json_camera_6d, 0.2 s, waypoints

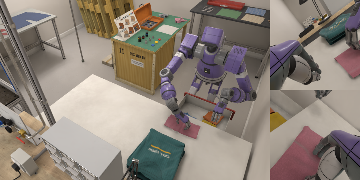R 362 264 1561, 2 74 67, 85 34 -40, 54, tips 15 13 124, 21 81 125, 4 83 125, -13 78 122. L 571 216 1492, -19 90 39, 53 -24 82, 0, tips 14 -43 124, 21 -52 126, 4 -51 125, -13 -51 122. Base. Camera 2067, -2 -75 -67
{"right": {"position": [0.362, 0.264, 1.561], "rotation": [0.521, -0.577, 0.628, 0.853, 0.335, -0.400], "gripper": 0.054, "thumb": [0.015, 0.013, 0.124], "index": [0.021, 0.081, 0.125], "middle": [0.004, 0.083, 0.125], "ring": [-0.013, 0.078, 0.122]}, "left": {"position": [0.571, 0.216, 1.492], "rotation": [-0.828, -0.364, 0.426, 0.526, -0.241, 0.816], "gripper": 0.000, "thumb": [0.014, -0.043, 0.124], "index": [0.021, -0.052, 0.126], "middle": [0.004, -0.051, 0.125], "ring": [-0.013, -0.051, 0.122]}, "base": [0.000, 0.000, 0.000]}

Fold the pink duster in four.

{"right": {"position": [0.358, 0.250, 1.552], "rotation": [0.518, -0.578, 0.630, 0.855, 0.333, -0.398], "gripper": 0.045, "thumb": [0.015, 0.014, 0.125], "index": [0.021, 0.080, 0.125], "middle": [0.004, 0.082, 0.125], "ring": [-0.013, 0.077, 0.122]}, "left": {"position": [0.571, 0.216, 1.493], "rotation": [-0.829, -0.362, 0.426, 0.527, -0.250, 0.812], "gripper": 0.000, "thumb": [0.016, -0.046, 0.123], "index": [0.021, -0.049, 0.125], "middle": [0.004, -0.051, 0.125], "ring": [-0.013, -0.051, 0.122]}, "base": [0.000, 0.000, 0.000]}
